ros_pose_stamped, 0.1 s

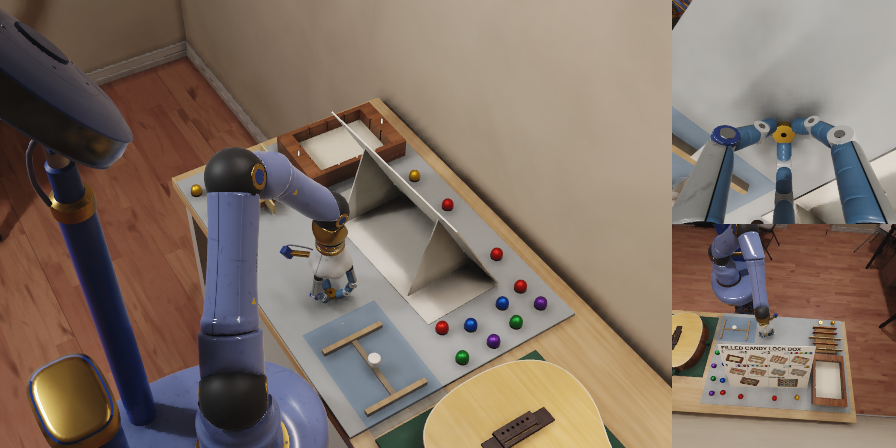R 404 271 25, 0 1 -100, 94 34 0, 20, tips 0 -17 147, 15 9 146, -16 10 146. Base. Camera -175 -678 1441, 36 58 -73, 85 -53 0
pose: {position: {x: 0.4037, y: 0.2713, z: 0.0246}, orientation: {x: -0.574, y: -0.819, z: -0.002, w: 0.003}}
gripper: {position: 0.0200}
thumb: {thumb_x: 0.0000, thumb_y: -0.0173, thumb_z: 0.1466}
index: {index_x: 0.0155, index_y: 0.0091, index_z: 0.1459}
middle: {middle_x: -0.0162, middle_y: 0.0095, middle_z: 0.1463}
base: {forward: 0.0000, left: 0.0000, turn_left: 0.000}

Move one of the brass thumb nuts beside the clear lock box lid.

pose: {position: {x: 0.4038, y: 0.2713, z: 0.0247}, orientation: {x: -0.574, y: -0.819, z: -0.002, w: 0.003}}
gripper: {position: 0.0210}
thumb: {thumb_x: 0.0000, thumb_y: -0.0180, thumb_z: 0.1465}
index: {index_x: 0.0165, index_y: 0.0096, index_z: 0.1460}
middle: {middle_x: -0.0171, middle_y: 0.0100, middle_z: 0.1462}
base: {forward: 0.0001, left: -0.0001, turn_left: 0.000}
